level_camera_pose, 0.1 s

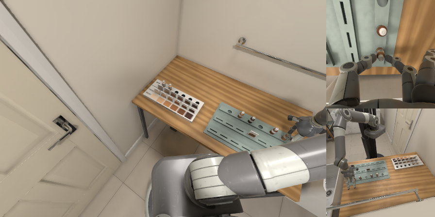R 755 814 345, 4 100 6, 56 -8 82, 21, tips 0 -23 175, 30 122 160, 0 21 178, -30 125 157. Base. Camera 893, 0 84 55, 100 0 0
R689703336504600506556492582021t500500500i500500500m500500500r500500500 B500500500

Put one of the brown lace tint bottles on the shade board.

R689703336504600506556492582012t500504500i500504496m500495500
